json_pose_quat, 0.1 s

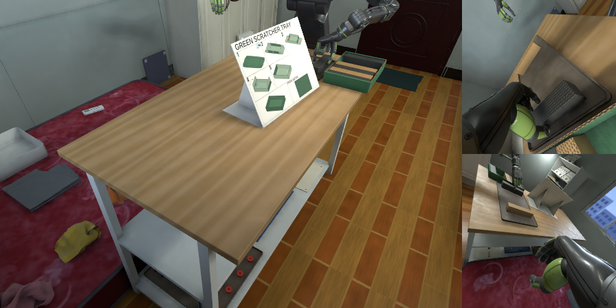R 378 -398 926, 10 13 -99, 69 70 16, 36, tips 15 21 124, 21 72 125, 4 72 125, -12 73 122, -27 74 109. L 545 268 829, 31 -4 -95, 7 100 -1, 32, tips 15 -15 124, 15 -79 125, 7 -43 74, -10 -40 66, -21 -39 60. Base. Camera 1966 592 1384, -67 -39 -63, -50 87 0
{"right": {"position": [0.378, -0.398, 0.926], "rotation": [0.022, 0.376, 0.923, 0.080], "gripper": 0.036, "thumb": [0.015, 0.021, 0.124], "index": [0.021, 0.072, 0.125], "middle": [0.004, 0.072, 0.125], "ring": [-0.012, 0.073, 0.122], "little": [-0.027, 0.074, 0.109]}, "left": {"position": [0.545, 0.268, 0.829], "rotation": [0.158, 0.035, 0.987, -0.012], "gripper": 0.032, "thumb": [0.015, -0.015, 0.124], "index": [0.015, -0.079, 0.125], "middle": [0.007, -0.043, 0.074], "ring": [-0.010, -0.040, 0.066], "little": [-0.021, -0.039, 0.060]}, "base": [0.000, 0.000, 0.000]}

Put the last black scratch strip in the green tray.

{"right": {"thumb": [0.015, 0.020, 0.124], "index": [0.021, 0.073, 0.125]}, "left": {"position": [0.545, 0.268, 0.827], "rotation": [0.159, 0.035, 0.987, -0.012], "gripper": 0.031, "middle": [0.007, -0.044, 0.073]}}
